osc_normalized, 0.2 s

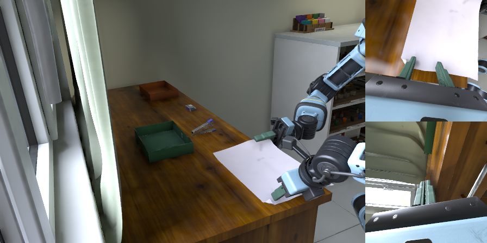R 549 -69 21, 91 42 0, 14 -32 -94, 2. L 528 224 16, 26 -57 -78, -91 -42 0, 50. Base. Camera 724 878 492, 7 -92 -38, -100 -5 -6

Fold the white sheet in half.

[-0.041, 0.091, 0.244, -0.414, -0.199, -0.001, 1.00, 0.000, 0.000, 0.000, 0.000, 0.000, 0.000, 0.09, 0.000, 0.000, 0.000]
